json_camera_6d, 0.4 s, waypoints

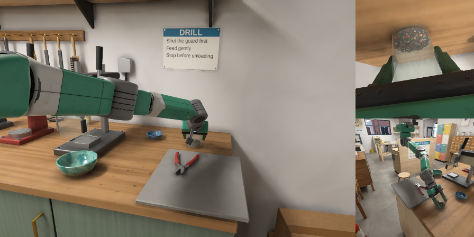R 78 87 977, 4 50 87, -100 -5 8, 76. Camera 1239, 3 -96 -26
{"arm": {"position": [0.078, 0.087, 0.977], "rotation": [-0.083, 0.866, -0.494, -0.996, -0.051, 0.079], "gripper": 0.076}}

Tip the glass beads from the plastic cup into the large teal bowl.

{"arm": {"position": [0.078, 0.073, 0.973], "rotation": [-0.083, 0.866, -0.494, -0.996, -0.051, 0.078], "gripper": 0.071}}
